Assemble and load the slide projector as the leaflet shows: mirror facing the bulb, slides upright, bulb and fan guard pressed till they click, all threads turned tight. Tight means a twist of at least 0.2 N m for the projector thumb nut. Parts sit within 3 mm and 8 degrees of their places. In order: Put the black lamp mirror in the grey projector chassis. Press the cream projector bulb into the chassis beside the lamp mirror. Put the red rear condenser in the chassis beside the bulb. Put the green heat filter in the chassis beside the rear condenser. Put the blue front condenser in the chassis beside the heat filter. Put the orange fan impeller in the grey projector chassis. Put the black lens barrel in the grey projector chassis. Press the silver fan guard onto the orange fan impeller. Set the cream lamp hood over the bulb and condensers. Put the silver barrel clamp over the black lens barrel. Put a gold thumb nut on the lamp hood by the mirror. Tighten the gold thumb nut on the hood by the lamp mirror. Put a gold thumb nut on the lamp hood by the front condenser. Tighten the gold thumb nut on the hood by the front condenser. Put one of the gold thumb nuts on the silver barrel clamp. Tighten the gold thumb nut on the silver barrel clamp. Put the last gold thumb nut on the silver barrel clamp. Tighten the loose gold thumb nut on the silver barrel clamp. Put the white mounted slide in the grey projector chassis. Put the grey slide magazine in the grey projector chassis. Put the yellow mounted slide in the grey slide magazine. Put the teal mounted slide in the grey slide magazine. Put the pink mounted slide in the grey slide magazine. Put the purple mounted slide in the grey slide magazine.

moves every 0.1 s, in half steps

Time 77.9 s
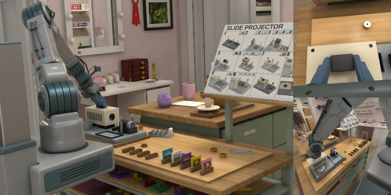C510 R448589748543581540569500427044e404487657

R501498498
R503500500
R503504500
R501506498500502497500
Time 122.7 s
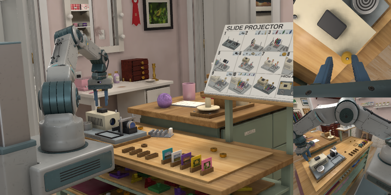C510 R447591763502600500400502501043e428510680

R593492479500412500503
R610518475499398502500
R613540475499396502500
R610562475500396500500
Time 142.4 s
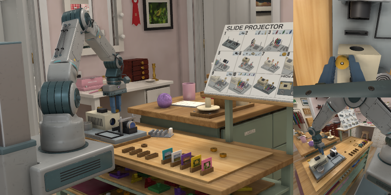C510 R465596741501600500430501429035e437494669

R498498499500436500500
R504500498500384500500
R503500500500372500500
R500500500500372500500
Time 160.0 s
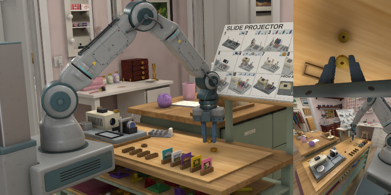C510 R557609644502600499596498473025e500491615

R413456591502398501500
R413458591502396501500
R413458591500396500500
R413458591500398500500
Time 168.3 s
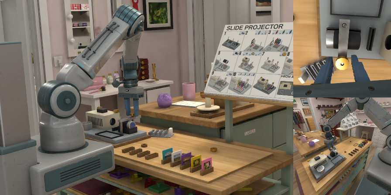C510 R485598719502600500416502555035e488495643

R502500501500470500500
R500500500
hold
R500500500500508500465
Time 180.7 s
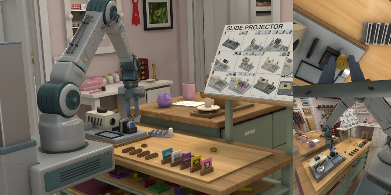C510 R485598720501600500595499468025e463486653

R497498497500626500500e468496513
R497498497499626502500
R497498497499626502500
R497498497499626502500
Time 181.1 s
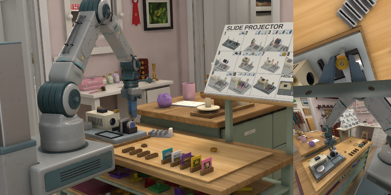C510 R485598720501600500535500406025e456485656

R498498499500626500500
R498498499500626500500
R498498499500626500500
R497498500500628500500
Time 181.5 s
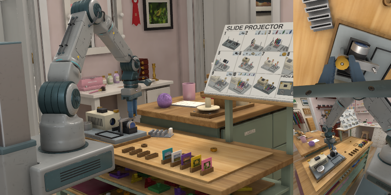C510 R485598719501600500448501414025e448486659

R497498500500610500510
R497498500500528500500
R500498500498436499500
R503500500498384499500
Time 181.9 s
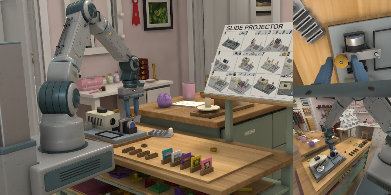C510 R484598720501600500429501429035e446486660

R501500498499372502500
R498500499499372502500
R500500500500374500500
R500500500500374500500
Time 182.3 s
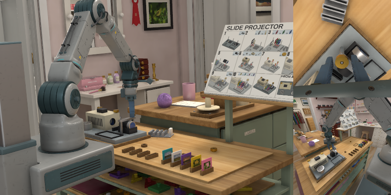C510 R484598719501600500511499401035e453485657

R500500500500374500500
R500500500500374500500
R500500500500372500500
R500500500499372502500
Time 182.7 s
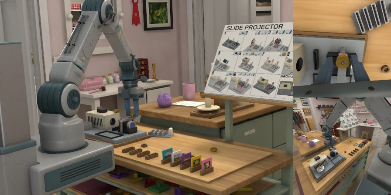C510 R484598720502600500585498447035e461485654

R501500498499374502500
R501500498500374500500
R500500497500374500500
R498500499500374500500
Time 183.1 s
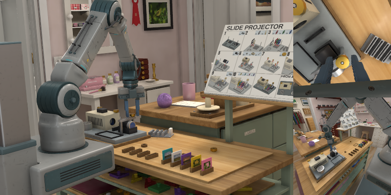C510 R485598719502600500594498533035e469486650

R500500500499374502500
R500500500500374500500
R501500498500374500500
R500500500500374500500
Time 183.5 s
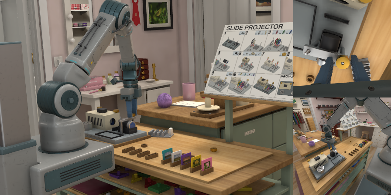C510 R485598719502600500533500594035e477489647

R500500500500374500500
R500502500500374500500
R500500500500374500500
R500500500499374502500
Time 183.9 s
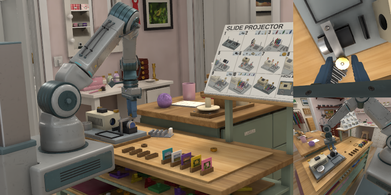C510 R485599719502600500447501585035e485493644

R500500500499382502500e545530483
R501500498502422501500
R503500500502468501500
R499500502
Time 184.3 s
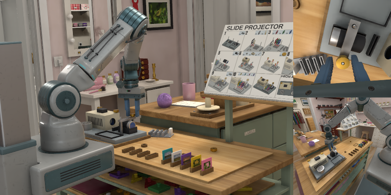C510 R485599719501600500410501543035e491497642

hold
hold
hold
R500500500500550500465
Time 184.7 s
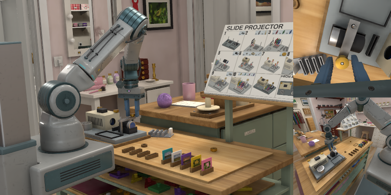C510 R485599719501600500411501545035e491497642

R500500500498598499500
R498498499498624499500
R498498499500626500500
R498498499500626500500
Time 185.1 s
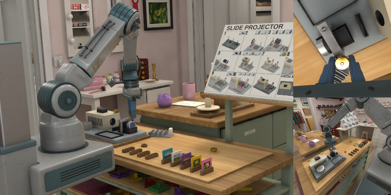C510 R485599719501600500476500597025e484493645

R498498499498624499500
R498498499498626499500
R498498499498626499500
R498498499500626500500
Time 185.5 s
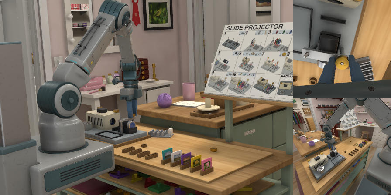C510 R485599719501600500560499580025e475489648

R498498499500624500500
R498498499500624500500
R498498499499624502500
R498498499499626502500
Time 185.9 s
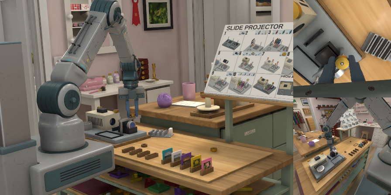C510 R485599720501600500600499504025e467486651

R498498499500626500500
R498498499500626500500
R498498499500624500500
R498498499499624502500
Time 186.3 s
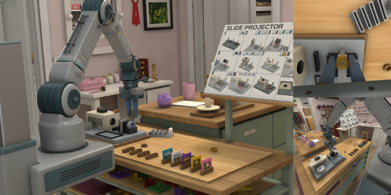C510 R485598720501600500567499425025e459485654

R498498499499624502500e470500514
R498498499500626500500
R498498499500626500500
R498498499500626500500
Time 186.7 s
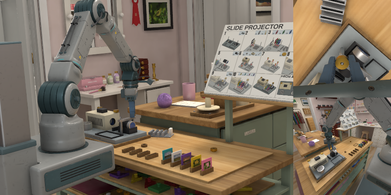C510 R485598719501600500484500401025e452485658

R498498499500624500500
R498498499500624500500
R498498499500626500500
R498498499500626500500
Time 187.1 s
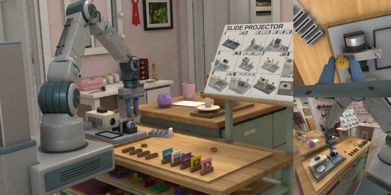C510 R484598720501600500414501449026e445486661

R500500500500460500500
hold
hold
hold
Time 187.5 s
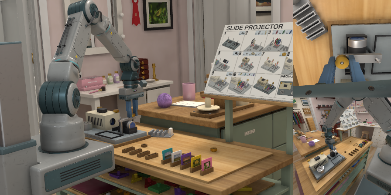C510 R484598720501600500431501428025e446486660

hold
R500498497500544500500
R500498497498590499500
R500498497497618500500
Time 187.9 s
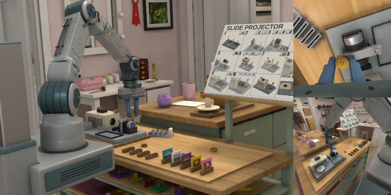C510 R484598720502600500409501459026e443487662

R498498499500622500500
R498498499500620500500
R498500499500612500500
R500500500500574500500
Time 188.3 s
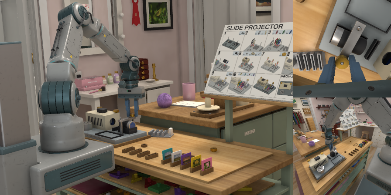C510 R484598719501600500407501537026e436489665

hold
hold
hold
R500498500500500500510
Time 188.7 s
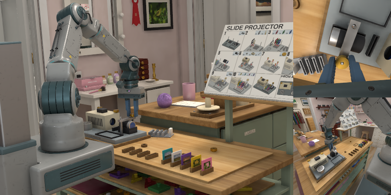C510 R484598719501600500409501542026e435490666

R500494500
R501482498
R508470494500494500500
R525464477499476502500
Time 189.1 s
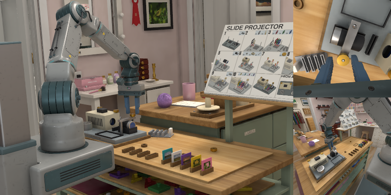C510 R485594719501600500408501539035e435488664

R546466458497454500504
R571480434496432502500
R588492417496414502505
R600498409494404500500
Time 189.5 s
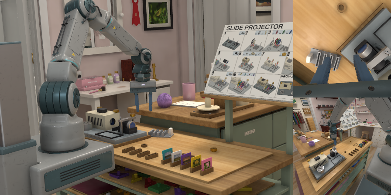C510 R500590704501600497401501489044e444483657

R603502406493402499500
R600510409494402498500
R600520409495404496500
R599530411495404496500
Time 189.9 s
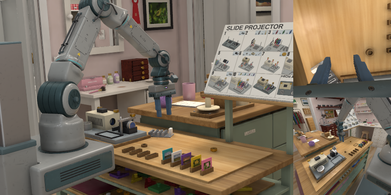C510 R521593686506600494430500429044e459481650

R599536414497406495503
R598542415497406495500
R598542415498406493500
R597542417499406492500
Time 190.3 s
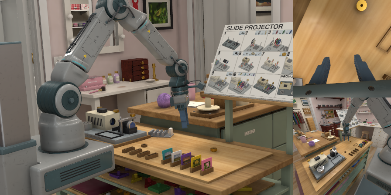C510 R541602668513599498489499401047e475483641

R597540417501408493500
R593540421501412493500
R583542429502418494500
R561538449502438494500
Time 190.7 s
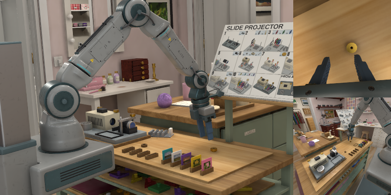C510 R559610652515599507547499412047e493488624

R538528467501462496500
R516516487501482498500
hold
R501500498
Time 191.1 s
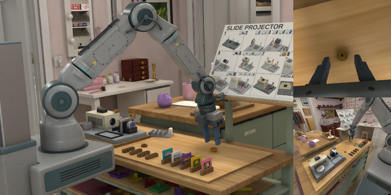C510 R563613650515598509557499418047e499492618

hold
hold
hold
R503514503498502499500
R505528504
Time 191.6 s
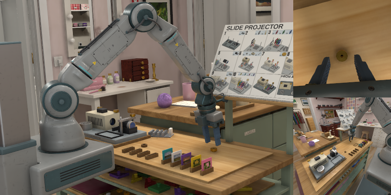C510 R563615650516598509557498418047e499492619

R506538505500502500500
R505534504
R503522503
R502512501500500500460
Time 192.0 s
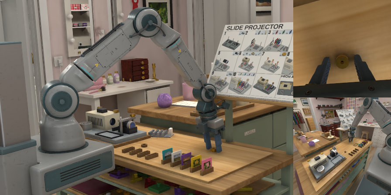C510 R564621651515598509556499417047e502497620

R500504500500500500460
R500500500500500500460
R500500500500500500490
R500498500500500500490
R496484502500496500490
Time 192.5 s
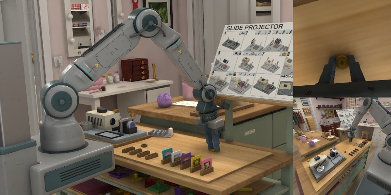C510 R564621650515598509556499417025e503497621

R488470508500488500500
R465458523500468500500
R438456539500444500500
R411458559500418500500
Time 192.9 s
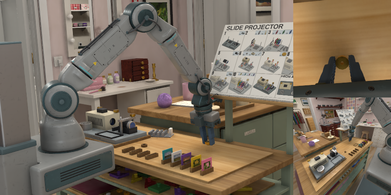C510 R558614655513598512573498431025e498491618

R392464569502402501500
R386468574502394501500
R384468572502392501500
R383468574500390500500
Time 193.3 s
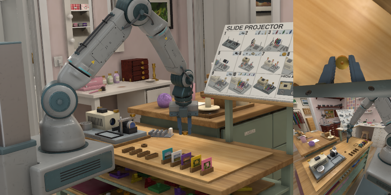C510 R535607669502599517600499497025e494485613

R381470573500390500500
R383470571500392503500
R385468568500392503500
R385468568502392501500
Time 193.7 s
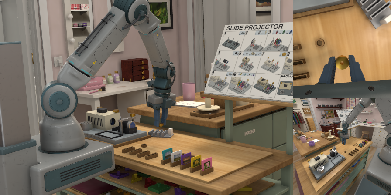C510 R511601684489599512574500568025e492485615

R385468568500392500500e504514532
R385470568500392500500
R389470566500392500500
R395474563502398501500
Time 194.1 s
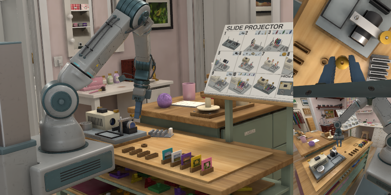C510 R488595698484599501506500600025e493488624

R405480556500408500500
R431492541500432500500
R457502526500458500500
R481504510502480501500
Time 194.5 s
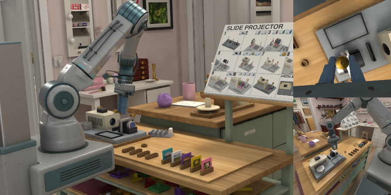C510 R473592707486599492456501590025e492493635

hold
R500500500
hold
hold
R500504500
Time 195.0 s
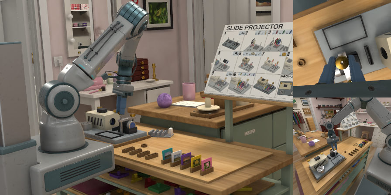C510 R472593708485599492453500588025e492493635

R500508500
R499512502498500499500
R500512500
R500512500
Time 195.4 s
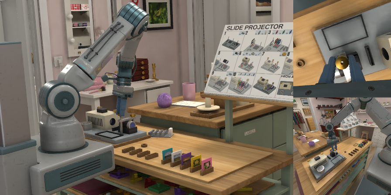C510 R472595708486599491454501589025e492494636

R498512499
R500512500
R500510500
R500506500
